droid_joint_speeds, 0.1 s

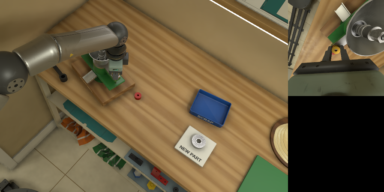R joints 7 50 -2 64 2 65 -138, 694 -89 145, 0 0 -100, 77 64 0, 27. Torso joints 578. Base. Camera 228 -472 1052, 44 23 -87, 60 -79 10

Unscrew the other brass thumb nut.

[0.00, -0.02, 0.00, 0.00, 0.00, 0.01, -0.03, 1.00, 0.000, 0.000, 0.000, 0.00]
